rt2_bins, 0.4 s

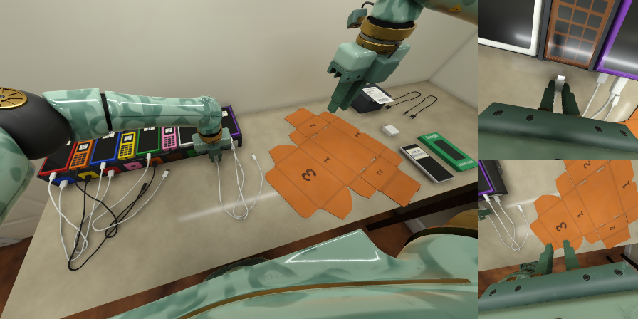R 408 -327 1033, 0 -1 -100, 1 -100 1, 21. L 512 -31 793, 3 0 -100, -1 -100 0, 15. Base. Camera 175 -20 1267, 54 -16 -83, -28 -96 0

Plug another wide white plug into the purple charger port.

0 128 128 128 128 128 128 207 136 128 127 128 128 128 237 128 128 128
